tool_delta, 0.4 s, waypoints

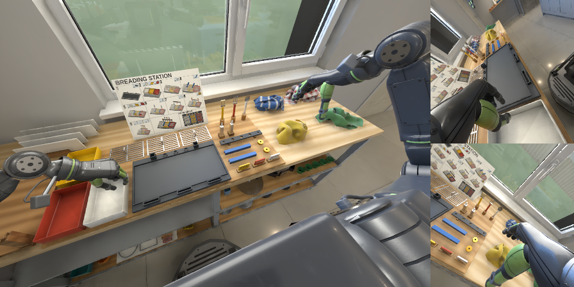R 311 277 413, 0 100 0, -35 0 94, 96, tips 15 -12 123, 21 106 124, 4 106 125, -13 107 122, -28 104 102. L -344 481 229, 1 100 1, -86 1 -51, 11, tips 15 -29 124, 16 -65 125, 6 -44 74, -10 -40 66, -21 -39 59. Base. Camera 1370, 0 75 66, 100 0 0

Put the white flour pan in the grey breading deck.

R500500500500500500500 L501500506500500503501t500501500i500499500m500500500r500500500l500500500 B500500500
